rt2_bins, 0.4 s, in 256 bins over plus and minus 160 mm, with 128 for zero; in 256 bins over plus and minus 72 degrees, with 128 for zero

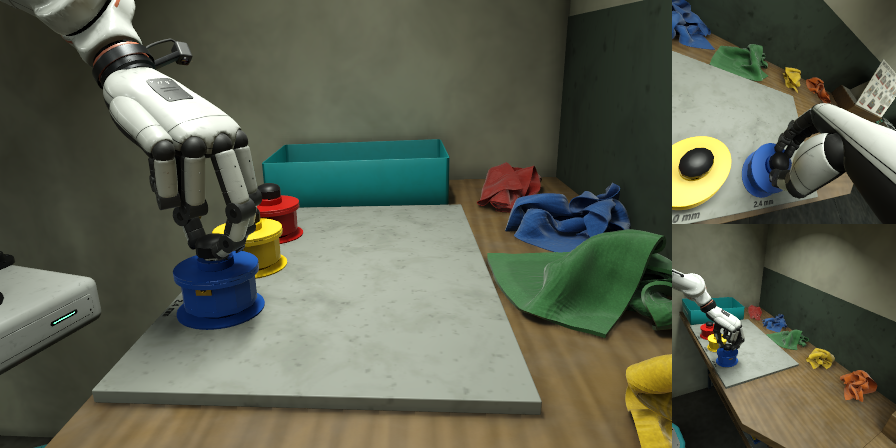R 531 65 906, 0 1 -100, 98 -20 0, 31, tips 21 38 177, 34 90 178, 9 91 178, -15 61 79, -31 60 72. Base. Camera 898 -397 1095, -40 87 -30, 92 40 -5

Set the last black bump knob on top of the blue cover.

0 128 128 128 128 128 81 225 128 128 128 128 128 128 128 128 128 128 128 128 128 128 128 128 128 128
